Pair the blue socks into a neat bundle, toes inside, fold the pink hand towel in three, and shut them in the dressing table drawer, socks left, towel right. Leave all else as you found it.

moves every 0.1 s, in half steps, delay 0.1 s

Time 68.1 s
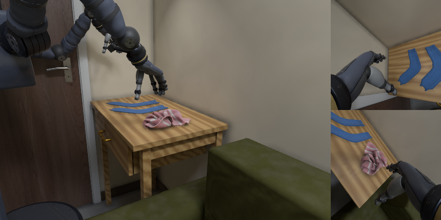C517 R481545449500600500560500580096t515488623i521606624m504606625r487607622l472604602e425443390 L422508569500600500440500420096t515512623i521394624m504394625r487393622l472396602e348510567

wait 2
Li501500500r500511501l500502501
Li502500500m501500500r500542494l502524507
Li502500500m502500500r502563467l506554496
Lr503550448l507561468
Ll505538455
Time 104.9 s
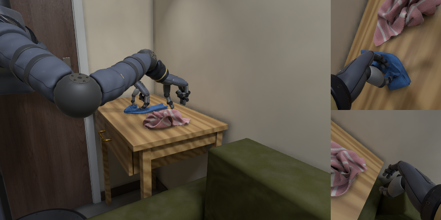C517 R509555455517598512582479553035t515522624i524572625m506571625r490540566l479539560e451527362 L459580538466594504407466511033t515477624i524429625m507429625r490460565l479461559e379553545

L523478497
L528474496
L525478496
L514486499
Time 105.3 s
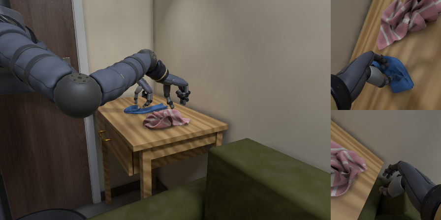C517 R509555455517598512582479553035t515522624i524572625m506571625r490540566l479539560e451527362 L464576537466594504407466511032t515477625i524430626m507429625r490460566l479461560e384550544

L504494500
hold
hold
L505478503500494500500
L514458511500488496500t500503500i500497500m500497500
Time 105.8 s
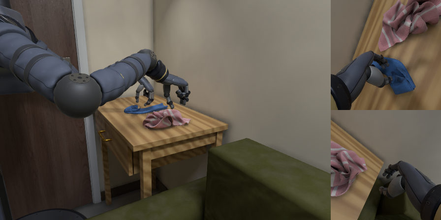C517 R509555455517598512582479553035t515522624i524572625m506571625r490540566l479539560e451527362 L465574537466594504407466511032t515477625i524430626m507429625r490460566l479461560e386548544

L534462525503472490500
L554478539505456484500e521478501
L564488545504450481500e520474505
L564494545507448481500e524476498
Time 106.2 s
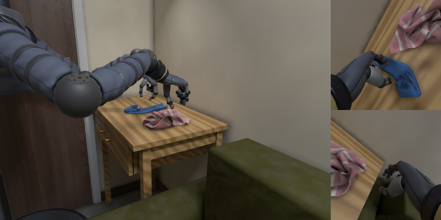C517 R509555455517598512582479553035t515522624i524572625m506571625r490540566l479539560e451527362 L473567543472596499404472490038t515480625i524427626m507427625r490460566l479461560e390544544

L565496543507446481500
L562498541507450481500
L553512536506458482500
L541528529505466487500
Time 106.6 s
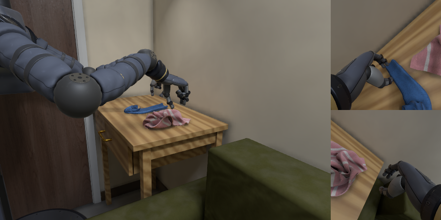C517 R509555455517598512582479553035t515522624i524572625m506571625r490540566l479539560e451527362 L487566552487599495413486453038t515480625i524427626m507427625r490460566l479461560e396539542

L523542516502480492500
L510550506502492497500
L502550501
L500542500
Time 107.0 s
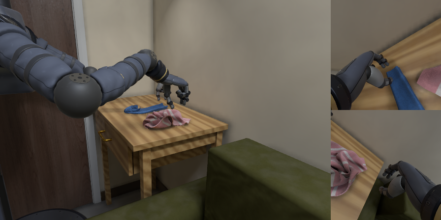C517 R509555455517598512582479553035t515522624i524572625m506571625r490540566l479539560e451527362 L494575557494600495422492439038t515480625i524427626m507426625r490460566l479461560e398539539

L498524499
hold
hold
L499500502
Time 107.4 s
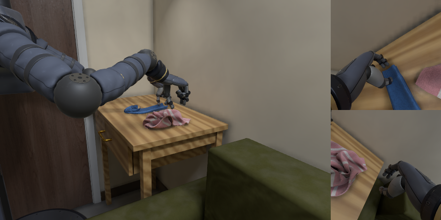C517 R509555455517598512582479553035t515522624i524572625m506571625r490540566l479539560e451527362 L494580556494600496422493438038t515480625i524427626m507426625r490460566l479461560e397541538

L499502502t500503500i500496500m500497500
L498510499
L498518499t500503500
L497524498
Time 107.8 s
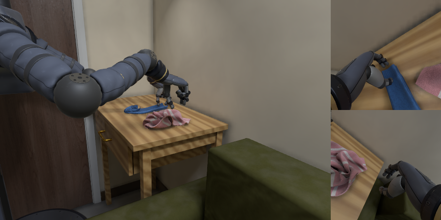C517 R509555455517598512582479553035t515522624i524572625m506571625r490540566l479539560e451527362 L493582556494600496422492438044t515482625i524423626m507424625r490460566l479461560e397541538

L497522498
L498516499
L497516498t500495500i500504500m500504500
L497514498t500494500i500505500m500505500
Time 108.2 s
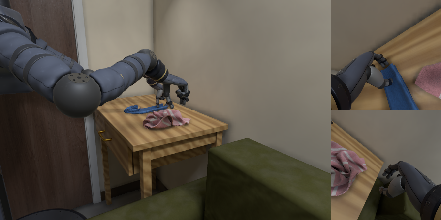C517 R508555454517598512582479553035t515522624i524572625m506571625r490540566l479539560e451527362 L493584556495600496421494438044t515483624i524423625m507424625r490460566l479461560e396542537

L495512497t500494500
L494512494t500495500m500505500
L491512495t500495500i500505500m500505500
L491512495t501495500i500505500m500505500
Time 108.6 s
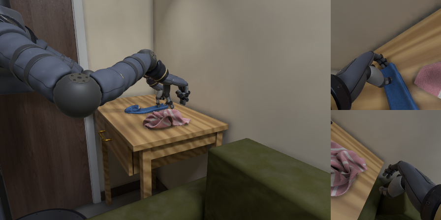C517 R509555455517598512582479553035t515522624i524572625m506571625r490540566l479539560e451527362 L493584556495600496421494438034t514477625i524425625m507430625r490460566l479461560e396543537

L493512496t501495500i500505500m500505500
L493512496t501495500i500506500m500505500
L491512495t500495500i500506500m500505500
L491512495t500495500i500506500m500505500
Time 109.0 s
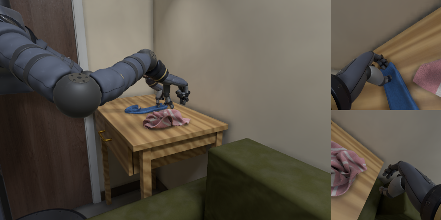C517 R509555455517598512582479553035t515522624i524572625m506571625r490540566l479539560e451527362 L492584555495600496421494438024t515472625i524429626m507437625r490460566l479461560e395544537

L493512496t500495500i500507500m500505500
L493512496t501495500i500507500m500505500
L493512496499500502500t501495500i500507500m500505500
L495510497t501494500i500507500m500505500
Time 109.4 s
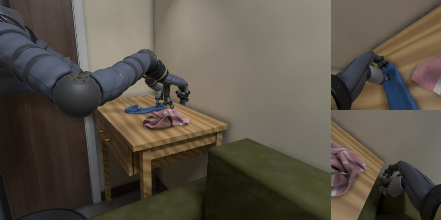C517 R509555455517598512582479553035t515522624i524572625m506571625r490540566l479539560e451527362 L491584554495600496421494438012t514466625i524436626m507443625r490460566l479461560e394545537

L495510497t501494500i500508500m500506500
L495512497t500494499i499508499m500506499
L495512497t500493499i499508499m499507499
Lt500498499i500508499m499503499
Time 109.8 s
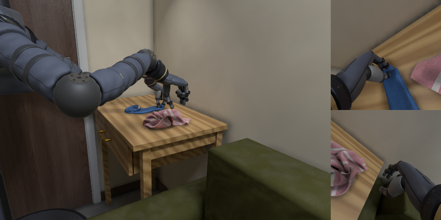C517 R509555455517598512582479553035t515522624i524572625m506571625r490540566l479539560e451527362 L490584553495600496421493438003t515463625i524445626m507446627r490460566l479461560e393546537

L496510500i500507499
Lt501495499i499504499m500504498
Lt502483495i497507497m499509496r500500499l500500499
Lt503472489i496512494m499514492r500500497l500500497
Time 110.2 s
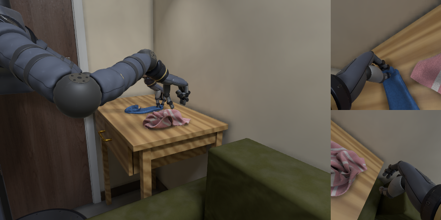C517 R509555455517598512582479553035t515522624i524572625m506571625r490540566l479539560e451527362 L490584553495600496421493438001t514464625i525448626m506447627r490460566l479461560e393546538

Lt505464483i495516492m498518490
Li495515492r500500497l501500497
Lt504463483i494515493m496518490r500500497l501499497
L498510499i493512494r500500497e499508490
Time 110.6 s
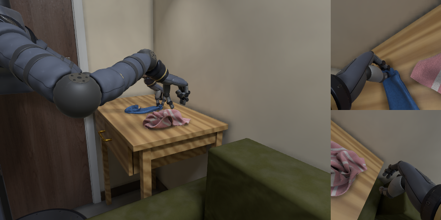C517 R509555455517598512582479553035t515522624i524572625m506571625r490540566l479539560e451527362 L490584553495600496421493438000t514463625i527452625m507448626r490460562l479461556e393546538

Lr500500497l500500498e502514478
Lr500500497l500500498e502516469
Ll500500498e503516464
Lr499499498l500499498e504514465
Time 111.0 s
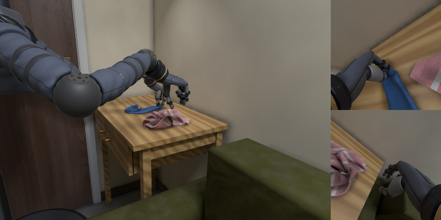C517 R509555455517598512582479553035t515522624i524572625m506571625r490540566l479539560e451527362 L490584553495600496421493439000t514462625i527452625m506448627r491460559l479460553e394548534

hold
Ll500499499
Lr500499499l500499499
hold
Lr500498499
hold
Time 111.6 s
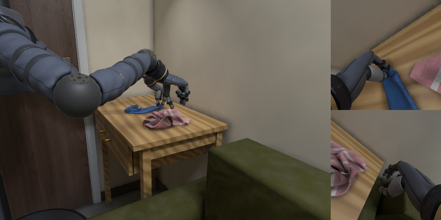C517 R509555454517598512582479553035t515522624i524572625m506571625r490540566l479539560e451527362 L490584553495600496421493438000t514462625i527452625m506448627r490458556l478458551e395549529

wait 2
L491486499501504498500e487506513
L481462496503508495500e472508535
L470446492507512488500e456514551
L456446483509518485500e442524547
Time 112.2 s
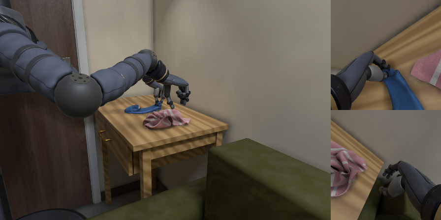C517 R509555455517598512582479553035t515522624i524572625m506571625r490540566l479539560e451527362 L487579553498600498419497442000t514462625i527452625m506447627r490458556l478458551e392550533

L444450473511526478500e425538537
L432458469514530473500e407546531
L423474468514534469500
L419488468512536468500m498519489
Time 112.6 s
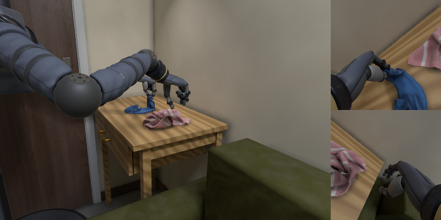C517 R509555455517598512582479553035t515522624i524572625m506571625r490540566l479539560e451527362 L475569547516598507410518459000t514461625i527452625m506447627r490458556l478458551e375558541

L422504470510534468500
L430516472507532469500i492513494
L442524477504526474500
L452528483502522478500
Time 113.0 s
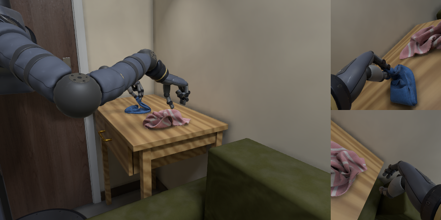C517 R509555455517598512582479553035t515522624i524572625m506571625r490540566l479539560e451527362 L460570540541591507410541484000t515461625i527451625m508447627r490458556l478458551e347565546

L460530485501518482500
L468528488501514487500r500499500
L482516494501508491500t503476490i494507497m498511493r500500502l500501501
Lt501498497i497493500m499494498r500501503l500501503
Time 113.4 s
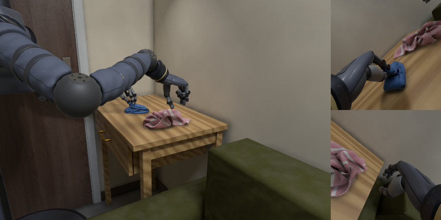C517 R509555455517598512582479553035t515522624i524572625m506571625r490540566l479539560e451527362 L452576537552585502415552496000t515461625i527451625m508447627r490457556l478458551e330564547

Lt500514500i499481501m499485500r500502507l501502507
Lt500517499i499481500m499484498r500501505
Lt500517500i499485499m499487499
Lt500507500i498495499m499495499r500500502l500500502
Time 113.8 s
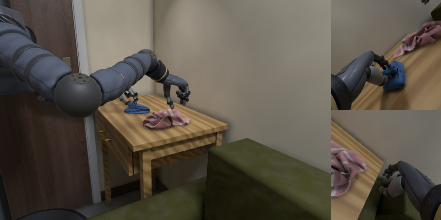C517 R509555455517598512582479553035t515522624i524572625m506571625r490540566l479539560e451527362 L452576537553585502415553496027t515474624i525432626m507432625r490459563l479461558e328564548

Lt500501500r500500502l500500502
L498498499r500500502
L487488499t500499500
L475478499r500501501
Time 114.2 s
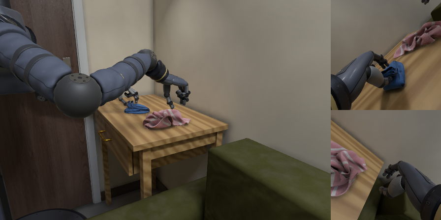C517 R509555455517598512582479553035t515522624i524572625m506571625r490540566l479539560e451527362 L451575537553585502415553496033t515477624i523429625m506429625r490459565l479461560e328564548

L472476500
L477480500
L487488499
hold
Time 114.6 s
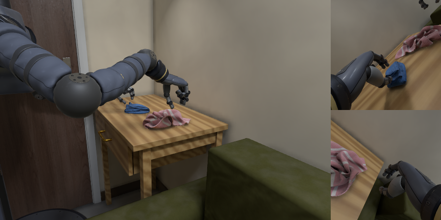C517 R509555455517598512582479553035t515522624i524572625m506571625r490540566l479539560e451527362 L446570537553585502415553496033t515477624i523429625m506429625r490460566l479461560e324562549

hold
hold
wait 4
R506502517497492501500t500498500i500502500m500503500 L513484498498492503500t500504500i500496500m500496500
R512506538496482502500 L528470496496482507500
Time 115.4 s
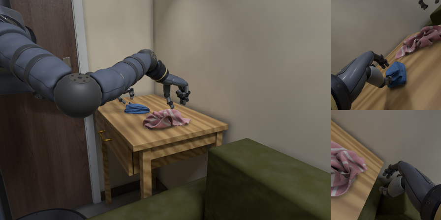C517 R509555455517598512582479554035t515522624i524572625m506571625r490540566l479539560e451527362 L446570537552585503415552495033t515477624i523429625m506429625r490460566l479461560e323562549

R518512555495474504500t500498500 L551476493492468514500
R525514568495468504500 L570490488487456518500
R528516577492464505500 L578494486486450520500
R527516584492460505500 L578494486488448521500e641500435
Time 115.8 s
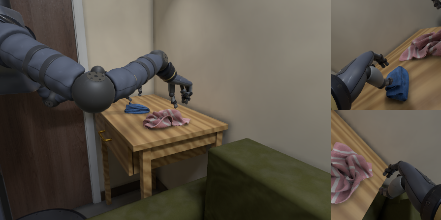C517 R513558468512599511569484571039t515520624i524574625m506574625r490540566l479539560e456528372 L458566535541591508415542468040t515481624i523426625m506425625r490460566l479461560e343570538

R527516588492458505500 L575494487488448521500e636470474
R527516588492458505500 L574494488488448521500e631448494
R526518581493462503500 L575494491486448520500e629430498
R525524571495466504500 L577494492486448520500e623424480
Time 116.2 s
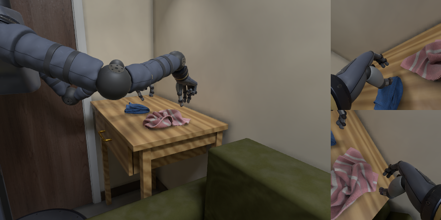C517 R519561488504600507543492590040t515520624i524574625m506574625r490540566l479539560e462525394 L474565533522597511429524433040t515481624i523426625m506425625r490460566l479461560e374565529

R519530553496474502500 L573498490489450519500e613422463
R512534535497482501500 L567508489490456517500e598418461
R508538518498490499500 L552524491492466514500e569432474
R504544509498496499500 L534540494494476510500e542452483
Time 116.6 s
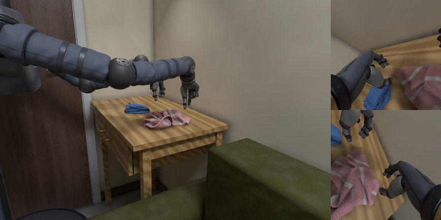C517 R522568498501600505527495596040t515520624i524574625m506574625r490540566l479539560e462522415 L490566530505600507456509411040t515481624i523426625m506425625r490460566l479461560e398547523

R501546503500498500500 L516550500497488505500e519476500
R500544500 L506552501e501492514
R500538500 L499550502498500499500e494500518
R499530502 L497542501e495500513
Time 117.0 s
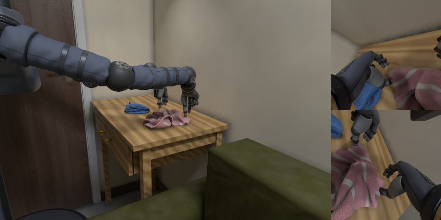C517 R522578499501600505525495597040t515520624i524574625m506574625r490540566l479539560e460524420 L493577530501600505463505407040t515481624i523426625m506425625r490460566l479461560e404540523

R500518500 L497524501e498500508
L500508500
hold
hold
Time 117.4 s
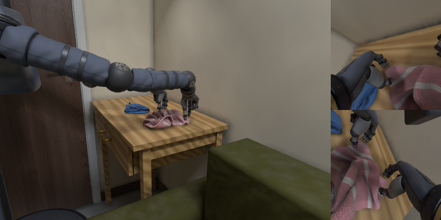C517 R522582499501600505525495597040t515520624i524574625m506574625r490540566l479539560e459525422 L493582530502600505463505407040t515481624i523426625m506425625r490460566l479461560e404540524

R498500499 L500500500
R498512499 L500510496
R500524500 L501520494
R500520500 L502518497
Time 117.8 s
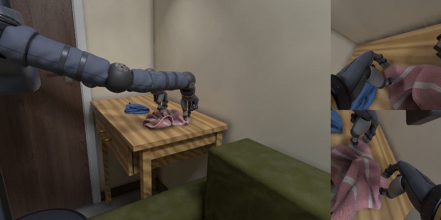C517 R522583499501600505525495597040t515520624i524574625m506574625r490540566l479539560e459526422 L493583530502600505463505407040t515481624i523426625m506425625r490460566l479461560e404540524

R500512500 L501512498
hold
Rt501504501i500495500m500496500 Lt501496500i500504500m500503500
Rt501505500m500495500 L502510501m500504500
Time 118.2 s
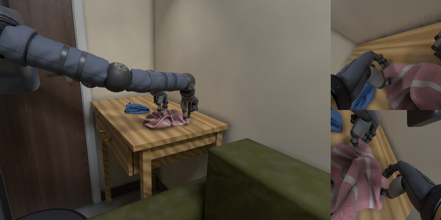C517 R522584499501600505525495597040t514519624i524574625m506574625r490540566l479539560e458526423 L493584529502600505463505407039t514479624i523426625m506425625r490460566l479461560e404541523

Ri500495500m500495500 Li500504500m500504500
R502512501t501506500i500495500m500495500 Lt502496500i500504500m500504500
Ri500495500m500495500 Li500504500m500504500
Ri500494500m500495500 Li500504500m500504500
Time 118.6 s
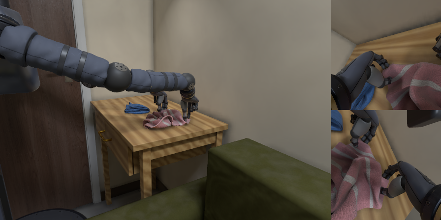C517 R522584499501600505525495597030t515522624i524567626m506567625r490540566l479539560e458526423 L493584529502600504463505407031t513477624i523431625m506431625r490460566l479461560e404541523

Rt500506500i500494500m500495500 Lt502502500i500505500m500504500
Rt500506500i500494500m500495500 Lm500504500
Rt500507500i500494500m500495500 Li500505500m500504500
Rt501507500i500494500m500495500 L501512503t501501501i500505500m500504500
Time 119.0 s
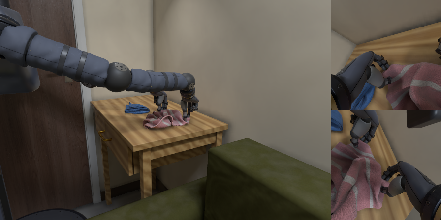C517 R522584499501600505525495597020t514525625i524560626m506561626r490540566l479539560e458526423 L493584529502600504463505407026t514477623i523437625m506436625r490460566l479461560e404541523

Rt501508500i500494500m500495500 Lt501501501i500505500m500504500
Rt501508500i500494500m500494500 Li500505500m500504500
Rt501503499i500493499m500494499 Li500505500m500504500
R503512499i500492498m500493499 Li500505500m500504500
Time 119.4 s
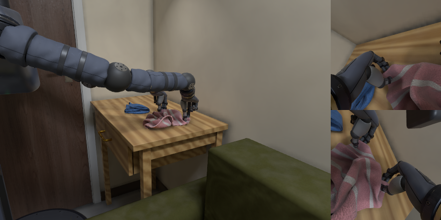C517 R522584499501600505525495597012t514528626i524554627m506556626r490540566l479539560e459526423 L493584529502600504463505407021t514477624i523443626m506441625r490460566l479461560e404541523

Ri499493498m500493499 Li500505500m500504500
Rm500493499 L501510503i500506499m500504500
R501512498t501506499i498497499m500497498 Li500506499m500504500
Rt502518496i497492497m499492495r500500499l500500499 Li500505499m500504500
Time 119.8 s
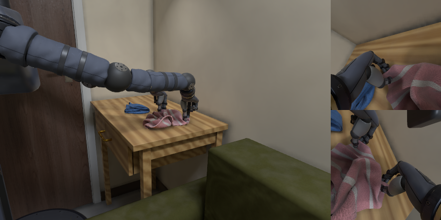C517 R522584500501600505525495597011t514526625i525551626m507553627r490540566l479539560e459526424 L493584529502600504463505407015t514478624i524449625m506446625r490460566l479461560e404541523

Rt504529491i495487495m498487492r500500497l501500497 L499512502m500505500
Rt505536485i494483492m498483490 Lm500505500
R503512499t505531487r500500497l501501497 Lm500505500
Rt505531487r500500497l501500497 Lt502486498i498504499m500504498r500500499l500500499
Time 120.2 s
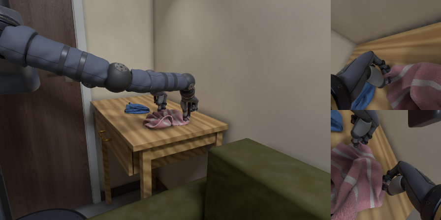C517 R522584499501600505525495597001t514532624i524548625m505549624r490540563l479539557e458526423 L493584529502600504463505407010t514477624i524453625m506451625r490460566l479461560e404541523

Rr500500497l500500498 Lt503474493i497509496m499508494r500500497l500500497
Rt504532486m498486492r500500497l500500498 Lt504465488i495514493m498512491l501500497
Rr500500497l500500498 Lt504468488m499512493r500500497
Ri493485493m498485492l500501498 Lr500500497l501499498
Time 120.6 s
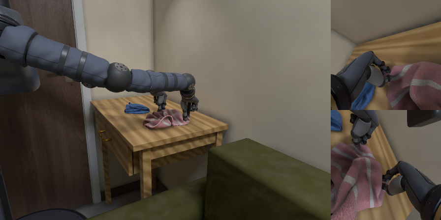C517 R522584499501600505525495597001t514533624i525548625m507550625r491540560l479540554e458526424 L493584529502600504463505407002t514471623i523455624m506455623r490460563l479461557e404541523

Rr500501498l500501498 Lt504469488l501500498
Rt504533486 Lt504468488m499513493r500500497l500500498
R501512498m498485491r499501499l500501499 Ll500500498
R501508498r499501499 L500506504r500499497l500500498
R501486498m498484491l500501499 L500484504l500499498e502490515
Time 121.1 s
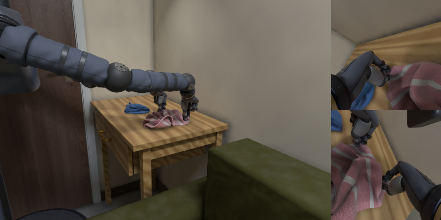C517 R522584499501600505525495597001t514532624i526547625m506549625r490541557l479541552e458526424 L493584529502600504463505407001t514470624i523454624m506455624r490460559l479460554e404541523

R501460498r500501499 L501458503t504468487l500499498e510472529
R500432500r500501499 L502432501r499499499e514460532
R500416500501502498500t504534485r500502499 L500416500501500498500r499499499l500499499e513462524
R504412498502504497500 L504412500504504498500l500499499
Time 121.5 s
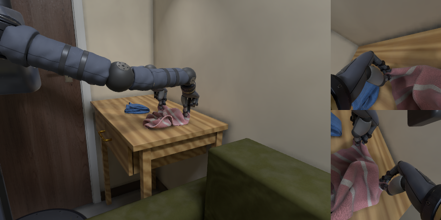C517 R523576499501600505525495597001t514532624i526547624m506548625r490542556l478542551e460524420 L493576530502600505463505407001t514470624i523454624m506455624r490459557l479459552e405536528

R511412493505510496500 L511414504507508497500r500499499
R521408492511518493500 L524408507510514492500
R528404489516524489500 L532402510514522488500r500499499
R532400486517528487500 L533400511515526486500t504468487
